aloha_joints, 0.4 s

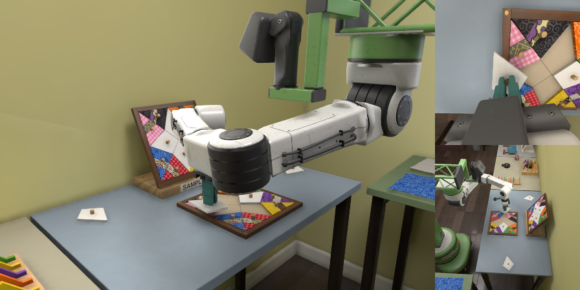R joints -82 81 91 113 -81 -92 -44, 685 163 902, 0 0 -100, 22 -98 0, 10. Torso joints 379. Base. Camera 70 769 1290, 67 -69 -26, -72 -70 0
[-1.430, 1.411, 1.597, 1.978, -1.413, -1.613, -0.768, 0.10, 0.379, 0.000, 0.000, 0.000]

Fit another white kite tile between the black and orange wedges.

[-1.170, 1.406, 1.596, 1.948, -1.409, -1.612, -0.684, 0.00, 0.379, 0.000, 0.000, 0.000]
